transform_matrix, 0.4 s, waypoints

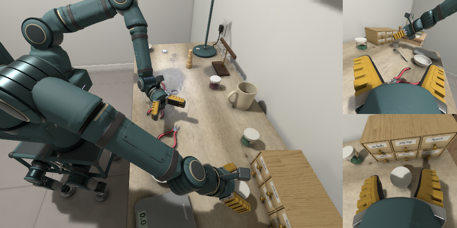R 835 -302 80, 78 16 -61, 21 -98 0, 72. L 621 -51 96, 63 -78 -3, -78 -63 0, 87. Camera 664 -483 565, -6 67 -74, 99 10 1
right matrix: 0.596 0.205 0.776 0.835 0.122 -0.979 0.165 -0.302 0.794 -0.003 -0.608 0.080; gripper: 0.072
left matrix: 0.021 -0.779 0.626 0.621 -0.027 -0.627 -0.779 -0.051 0.999 -0.001 -0.034 0.096; gripper: 0.087

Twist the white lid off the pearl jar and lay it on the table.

right matrix: 0.595 0.205 0.777 0.849 0.122 -0.979 0.165 -0.299 0.794 -0.003 -0.608 0.052; gripper: 0.043
left matrix: 0.022 -0.783 0.622 0.621 -0.031 -0.622 -0.782 -0.050 0.999 -0.002 -0.038 0.095
